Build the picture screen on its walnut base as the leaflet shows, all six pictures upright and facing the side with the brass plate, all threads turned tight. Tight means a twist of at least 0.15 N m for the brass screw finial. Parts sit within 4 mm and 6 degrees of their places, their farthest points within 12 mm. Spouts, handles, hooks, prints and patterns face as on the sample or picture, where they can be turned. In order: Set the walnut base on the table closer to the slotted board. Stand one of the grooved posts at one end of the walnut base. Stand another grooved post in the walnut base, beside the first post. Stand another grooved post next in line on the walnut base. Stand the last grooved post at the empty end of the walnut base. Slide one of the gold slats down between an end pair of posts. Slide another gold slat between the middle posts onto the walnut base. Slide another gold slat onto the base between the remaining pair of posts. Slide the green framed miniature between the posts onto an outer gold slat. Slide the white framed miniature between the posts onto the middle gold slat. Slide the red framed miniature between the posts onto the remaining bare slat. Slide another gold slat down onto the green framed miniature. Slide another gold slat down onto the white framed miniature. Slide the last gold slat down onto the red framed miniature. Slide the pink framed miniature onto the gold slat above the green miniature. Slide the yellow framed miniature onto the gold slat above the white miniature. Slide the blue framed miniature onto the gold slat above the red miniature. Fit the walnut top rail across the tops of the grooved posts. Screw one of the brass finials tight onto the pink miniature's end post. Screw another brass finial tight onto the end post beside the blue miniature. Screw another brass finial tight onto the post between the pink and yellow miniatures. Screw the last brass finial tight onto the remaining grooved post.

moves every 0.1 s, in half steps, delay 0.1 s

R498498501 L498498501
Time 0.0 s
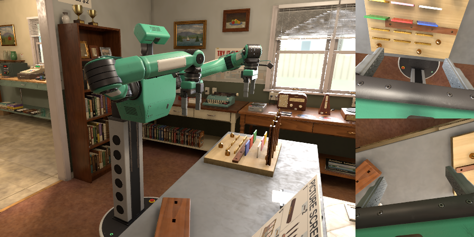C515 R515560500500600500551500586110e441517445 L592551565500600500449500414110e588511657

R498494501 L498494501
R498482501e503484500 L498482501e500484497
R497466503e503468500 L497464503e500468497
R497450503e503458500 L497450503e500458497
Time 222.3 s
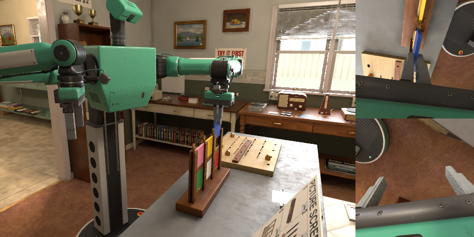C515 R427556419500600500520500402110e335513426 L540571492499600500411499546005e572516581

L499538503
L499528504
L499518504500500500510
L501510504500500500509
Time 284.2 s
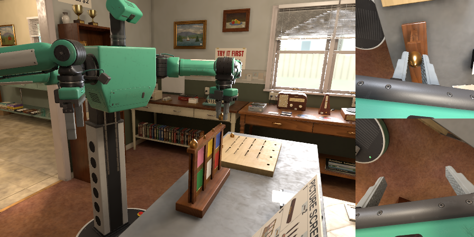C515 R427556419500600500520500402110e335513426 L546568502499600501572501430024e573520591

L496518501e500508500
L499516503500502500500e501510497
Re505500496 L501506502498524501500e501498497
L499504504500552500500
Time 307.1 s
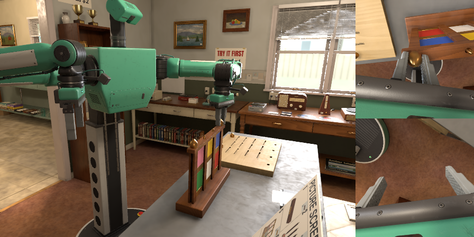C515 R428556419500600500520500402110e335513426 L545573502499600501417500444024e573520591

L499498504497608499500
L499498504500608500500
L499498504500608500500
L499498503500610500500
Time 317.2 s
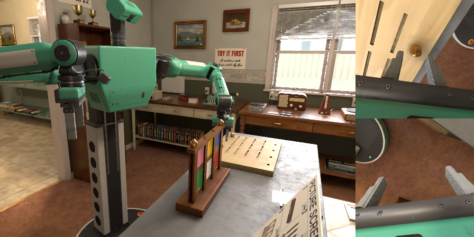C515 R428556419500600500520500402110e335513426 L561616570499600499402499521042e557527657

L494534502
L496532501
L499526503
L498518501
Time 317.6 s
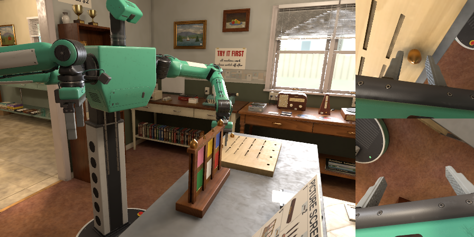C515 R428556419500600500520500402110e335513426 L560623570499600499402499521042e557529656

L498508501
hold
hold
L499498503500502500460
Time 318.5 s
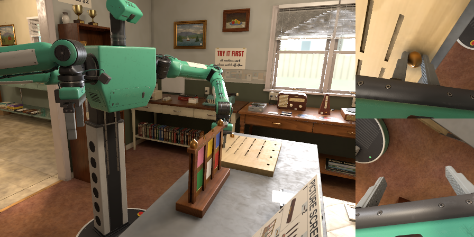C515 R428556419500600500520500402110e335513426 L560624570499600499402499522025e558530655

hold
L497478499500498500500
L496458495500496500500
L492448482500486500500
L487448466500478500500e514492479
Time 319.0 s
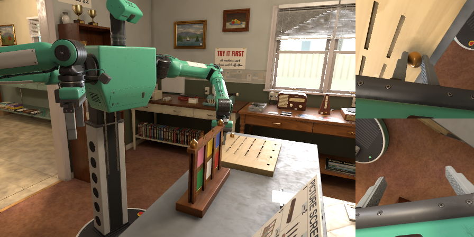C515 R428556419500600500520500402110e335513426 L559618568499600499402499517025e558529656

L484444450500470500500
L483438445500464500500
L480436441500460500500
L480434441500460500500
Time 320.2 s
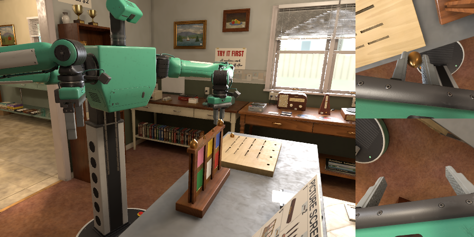C515 R428556419500600500520500402110e335513426 L548578532500600500420500440025e572525622

L480434443500460500500
L480436443498460501500
L480446443498462501500
L480456443500462500500e505476429
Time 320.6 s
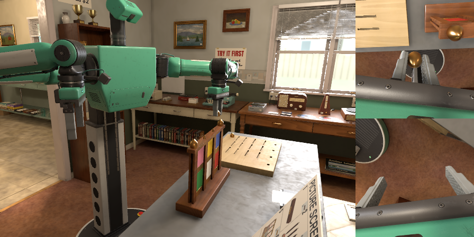C515 R428556419500600500520500402110e335513426 L544565520500600500441500419025e574521608

L480474443501460502500
L480488443500460500500
L480496443498462501500
L481498445498462501500
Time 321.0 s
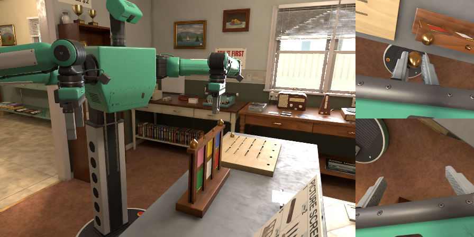C515 R427556419500600500520500402110e335513426 L540562509500600501464500407025e574518597

L481500445498462501500
L480500443500460500500
L480500443500460500500
L481500445500462500500
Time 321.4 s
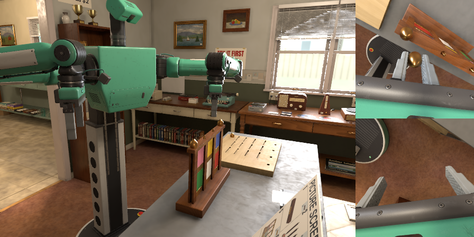C515 R427556419500600500520500402110e335513426 L536562496499600500492500400025e572518583

L481502445498462501500
L481502445498462501500e484492442
L483504445499462498500e480494441
L483504445499462498500e479496440
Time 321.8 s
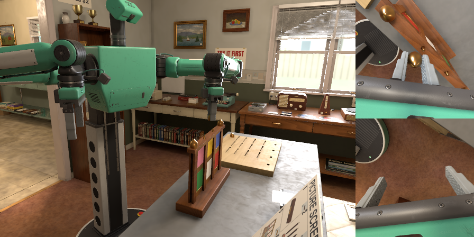C515 R428556419500600500520500402110e335513426 L532562484499600500520501402025e569518571

L481504445500462500500
L481502445498462501500
L481504447498462501500
L483504451500464500500
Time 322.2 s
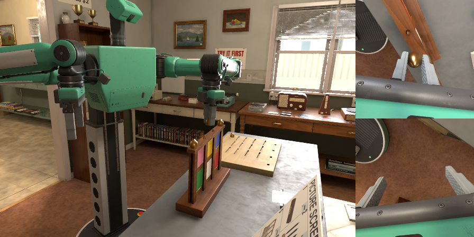C515 R427556419500600500520500402110e335513426 L528564470499600500550501413025e563518556

L485502459500470500500
L488500468498478501500
L492500480498484501500
L496500489499488498500
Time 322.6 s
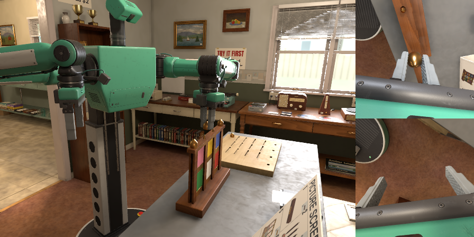C515 R427556419500600500520500402110e335513426 L525565462499600500565501424025e559518549

L497498497
L498498501
hold
hold
hold
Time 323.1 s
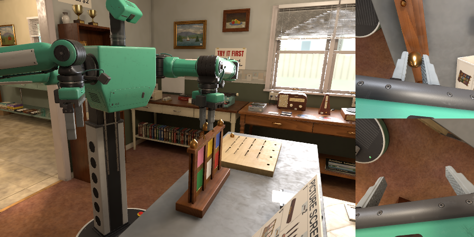C515 R427556419500600500520500402110e335513426 L525565461500600500567500425025e558518548

hold
L502496506
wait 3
L495510497
L490522495
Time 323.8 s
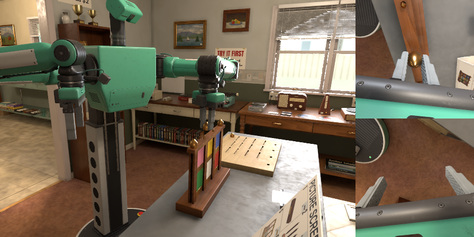C515 R427556419500600500520500402110e335513426 L525565461500600500567500425025e559518548

L492526494
L495522497
L498518501
L499516504498504501500
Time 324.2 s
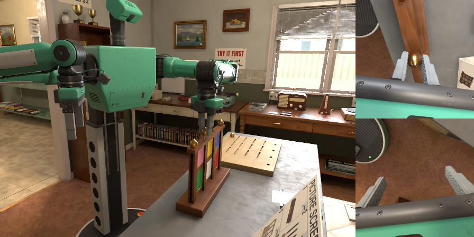C515 R427556419500600500520500402110e335513426 L524570459500600501567501425025e557521546

L499508504498526501500
L499502504500554500500e499494498
L501500502500582500500
L501500502500602500500
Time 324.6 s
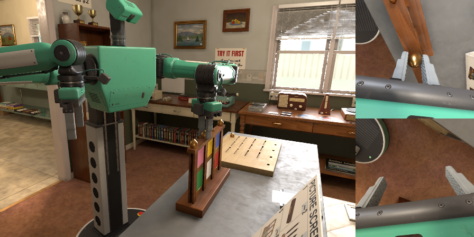C515 R427556419500600500520500402110e335514426 L524572460500600500551500414025e558521547

L501500502500612500500
L499500504500614500500e496498495
L499500504500614500500
L499500503500614500500
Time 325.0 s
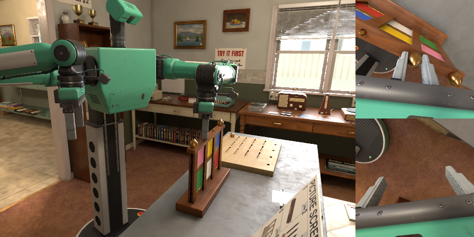C515 R427556419500600500520500402110e335514426 L524572459499600500475500403025e557521547

L499500503500614500500e496500493
L499500503500614500500
L499500504500614500500
L499500504500614500500e499494498
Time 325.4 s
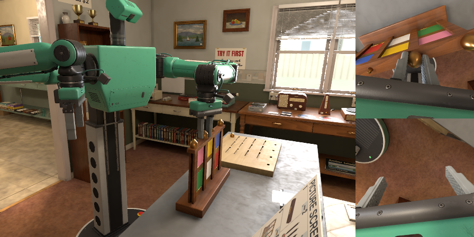C515 R427556419500600500520500402110e335513426 L524572459499600500412500453025e557521546

Re505506496 L499500504500614500500
L499500504500614500500
L501500504500616500500
L499500504500616500500
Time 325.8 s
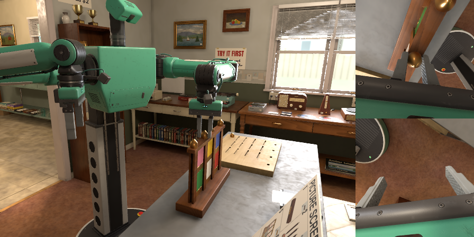C515 R427556419500600500520500402110e335513426 L523572459499600501410499543025e557519546

L499500504498614501500
L499500504498614501500
L499500504500614500500e500496500
Re501502497 L499500504499614498500
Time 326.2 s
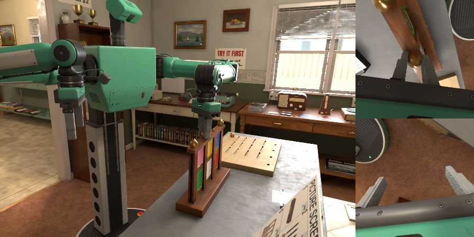C515 R427556419500600500520500402110e335514426 L523572460499600500472500596025e558520547

L501500504500612500500
L501500504500614500500
L502500506498614501500
L502500506498614501500
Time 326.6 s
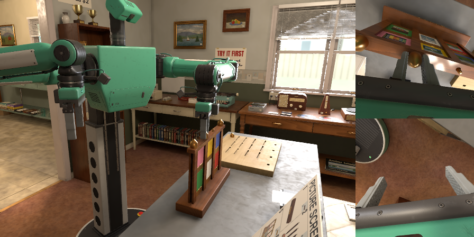C515 R427556419500600500520500402110e335514426 L523572460500600500543500590025e558519547

L501500504500614500500
L501500504500612500500e499496498
Re504496499 L501500504500594500500
L501500504500572500510
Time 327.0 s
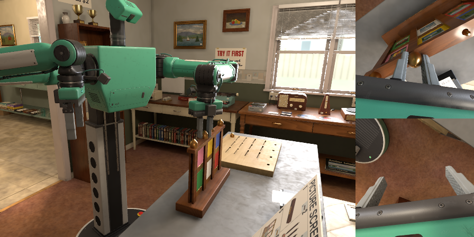C515 R427556419500600500520500402110e335514426 L523572460499600500595501530025e558519547

L501500504500540500500
L501498504500510500500
L499494503500474500500
L499496503500444500500
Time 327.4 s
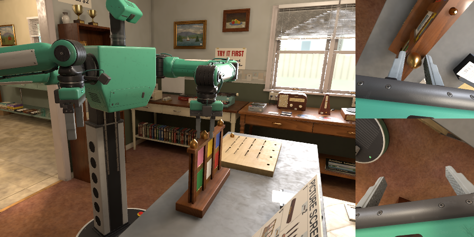C515 R428556419500600500520500402110e335513426 L524573460499600500600501497035e558518547

L499498504500416500500
L501498504500396500500
L501498504500388500500
L499498503500386500500e496502495
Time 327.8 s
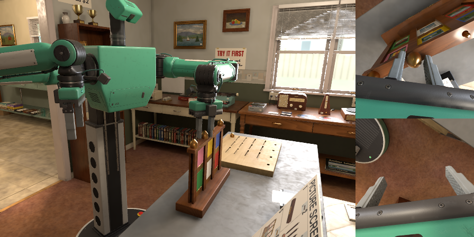C515 R427556419500600500520500402110e335513426 L524572460499600500580500560035e558520547

Re503502497 L499498503500386500500
L499498503500386500500e499496496
Re503510497 L499500504500386500500
L501494502500386500500e496502495
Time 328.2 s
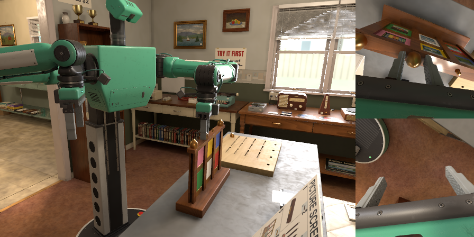C515 R427557419500600500520500402110e335515426 L524573460499600500520500598035e558520547

L501496504500386500500
L500504506502386499500e496510495
L501498502500386500500
L498496501500386500500e496502493
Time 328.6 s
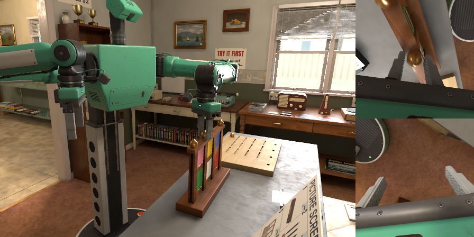C515 R427556419500600500520500402110e335514426 L524573460500600501433500574035e558520547

L499496503500386500500
L499498504500384500500e499500496
Re506500498 L499500504500386500500
L501498502500386500500
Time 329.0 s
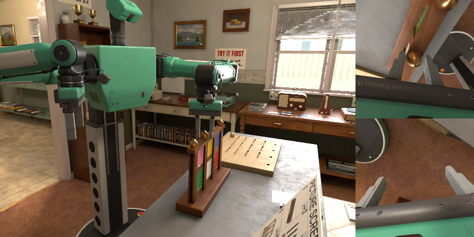C515 R427557419500600500520500402110e335515426 L524573460500600501400500500035e558520547

L501496502500386500500
L499502504501390502500
L499496503498418501500
L499498504500446500500
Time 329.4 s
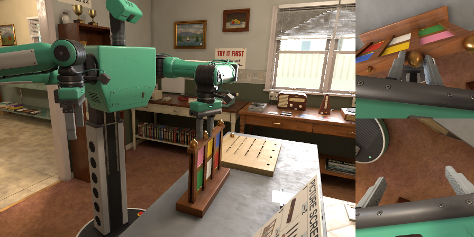C515 R427556419500600500520500402110e335513426 L524572460499600501425500434035e557521547

L499498504500460500500
L501498502500462500500e496496495
Re501502497 L501498502500462500500
L499498504500458500500e500498500
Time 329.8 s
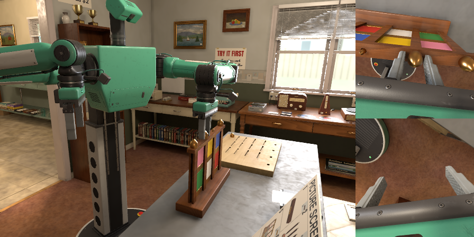C515 R427556419500600500520500402110e335513426 L524572460499600501452500412035e557521547

L499500504500432500500
L501494502500404500500
L499498503500390500500e497506497
L499498504500390500500
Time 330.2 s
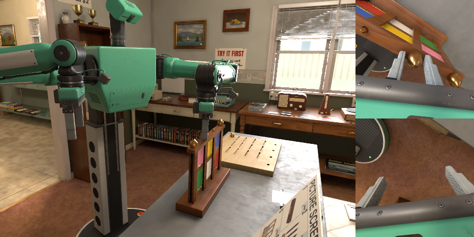C515 R427556419500600500520500402110e335514426 L524572460499600501500501400035e558521547

L499498504500404500500e500498500
L499500504500426500500
L501498502500458500500
hold
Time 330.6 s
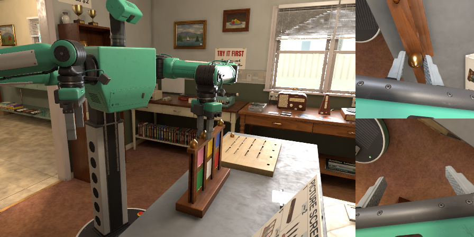C515 R427557419500600500520500402110e335515426 L524572460499600501563501423035e558521547

hold
L499498504499500498465
hold
L501498502
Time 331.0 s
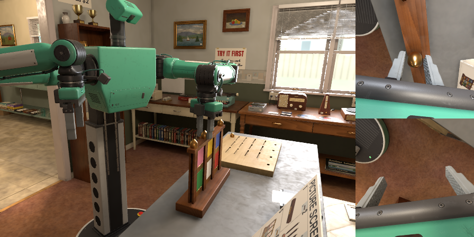C515 R427556419500600500520500402110e335514426 L524572460499600500568501427033e558521547

hold
hold
hold
L499498503498528501500
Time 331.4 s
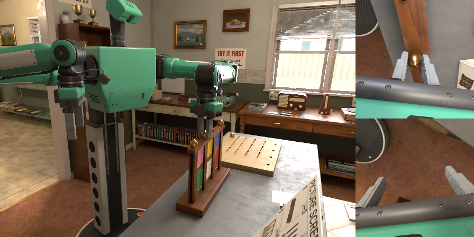C515 R427556419500600500520500402110e335514426 L524572460500600501568501427025e558521547

L499498503498558501500
L499498504498586501500
L501498504500604500500e496496495
Re504492499 L501498504500612500500
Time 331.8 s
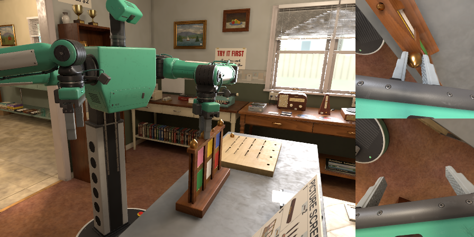C515 R427556419500600500520500402110e335513426 L524572460499600500518501402025e558522547

L499498504500612500500e496496495
Re501508497 L499498504500614500500
L499498504500614500500e499492498
L499498504500614500500
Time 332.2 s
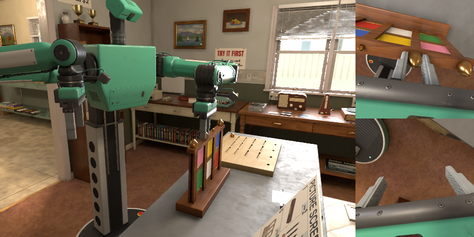C515 R427557419500600500520500402110e335512426 L524572460499600500448500415025e558521547

L499498504500614500500
L499498504500614500500
L499498504500616500500e496498495
L502498506500616500500
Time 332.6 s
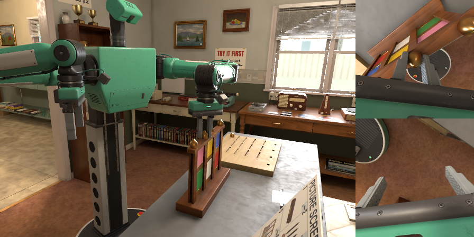C515 R427556419500600500520500402110e335515426 L523572459500600500402500481025e558521547

L502498506500614500500
L502498506500614500500
L502498506500614500500e499492498
L502498506500614500500
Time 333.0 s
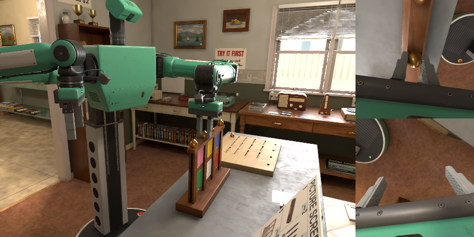C515 R427556419500600500520500402110e335513426 L523572460500600500427500568025e558520547

L502498506500614500500
L501498504500614500500
L501498504500614500500
L501498504500614500500e496496495
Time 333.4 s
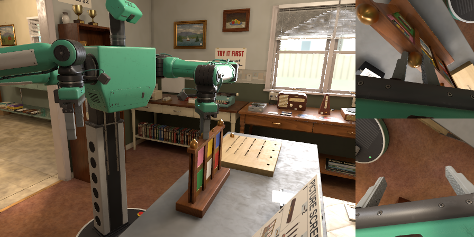C515 R427556419500600500520500402110e335514426 L523572460499600500491500600025e558520547

Re504496499 L501498504499614498500
L501498504499614498500e499492498
L501498504500614500500
L501498504500614500500
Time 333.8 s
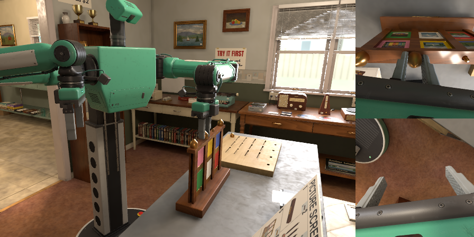C515 R427557419500600500520500402110e335514426 L523572460500600500568500574025e558520547

L501498504500610500500
L501498504500596500500e496500495
L499498504500574500510
L499498504500542500509
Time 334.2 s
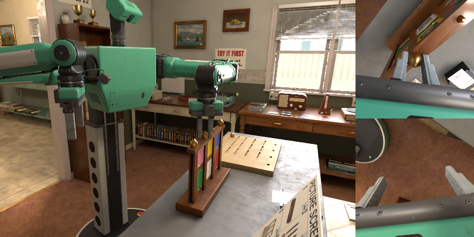C515 R428556419500600500520500402110e335512426 L524573460499600500600501503028e558520547

hold
L501496502
L501496502500494500500
L499496503500468500500
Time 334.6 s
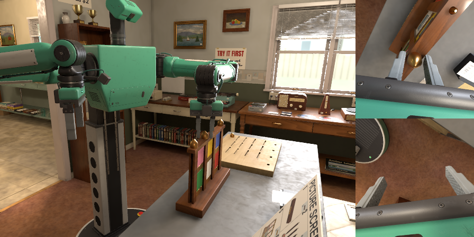C515 R427556419500600500520500402110e335513426 L524572460499600501600501498034e558520547

L499498503500436500500e499498496
Re505508496 L499500503500408500500
L501498504500392500500
L501494504499388498500
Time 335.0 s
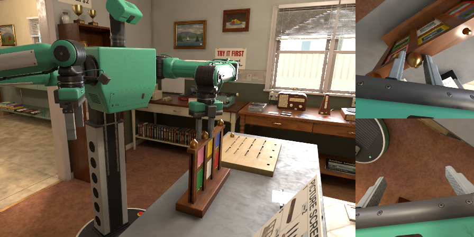C515 R427556419500600500520500402110e335514426 L524572459499600500583501555034e558518547

L499502504500386500500
L499498503500386500500
L499498504500386500500e499500496
Re506496498 L499498503500386500500
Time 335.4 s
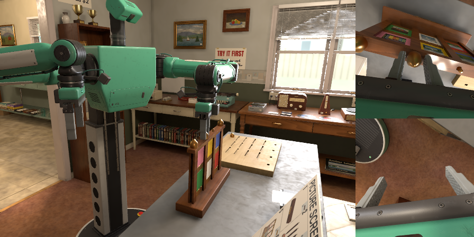C515 R427556419500600500520500402110e335515426 L524572460500600500515500599034e558520547

L501498504500386500500
L501496504500386500500
L499502504501386502500
L499498503500386500500
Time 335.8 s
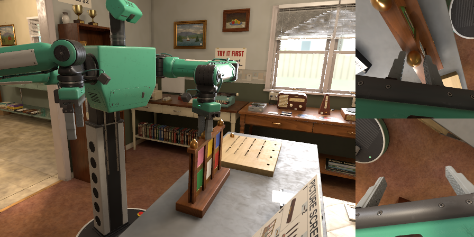C515 R427556419500600500520500402110e335513426 L524572460500600500437500578034e558520547

L499498503500386500500
L499498503500386500500e496504495
Re503502497 L501498504500386500500
L501498504500386500500e499496498
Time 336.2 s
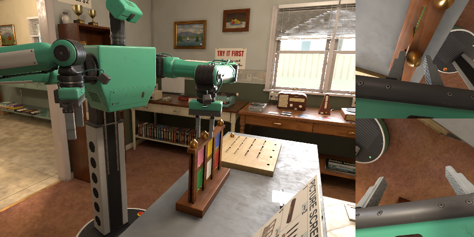C515 R427556419500600500520500402110e335513426 L524572460500600500401500516034e558521547

Re504502499 L499500504501388502500
L501496502500400500500
L499496503500418500500
L497500505500450500500
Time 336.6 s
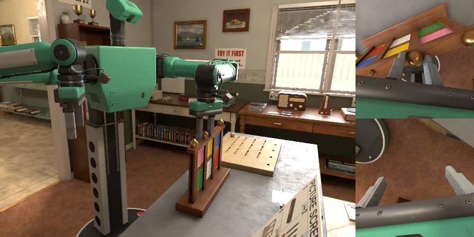C515 R428556419500600500520500402110e335513426 L524572460500600501418500443034e558519547

hold
hold
L501498502500500500466
hold
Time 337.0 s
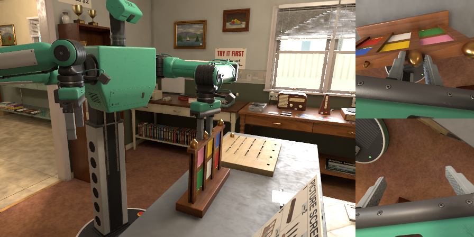C515 R427556419500600500520500402110e335513426 L524572460500600501427500432033e558520547

hold
hold
L499498504498506501500
L499498504498534501500
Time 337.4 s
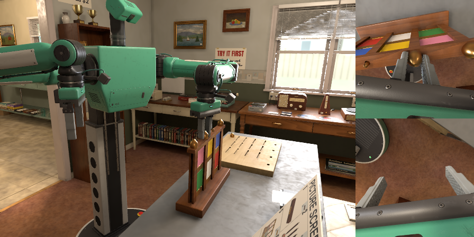C515 R427556419500600500520500402110e335513426 L524572460500600501427500432025e557520547

L501498504500566500500
L501498504500590500500
L499498504500604500500
L499498503500612500500e496500493
